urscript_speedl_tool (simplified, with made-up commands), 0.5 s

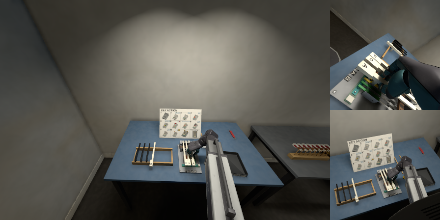R 214 778 525, 0 100 -1, -100 0 -1, 8, tips 15 36 122, 24 59 122, 7 59 123, -8 30 73, -16 30 64. Base. Camera 872, 0 56 83, 100 0 0

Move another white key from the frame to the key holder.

speedl(in_tool([-0.001, 0.000, -0.059, 0.00, 0.00, 0.00]), a=5)
rq_move(255)
set_thumb([0.000, 0.000, 0.000])
set_index([0.000, 0.000, 0.000])
set_middle([0.000, 0.000, 0.000])
set_ring([0.000, 0.000, 0.000])
set_little([0.000, 0.000, 0.000])
set_base([0.000, 0.000, 0.000])
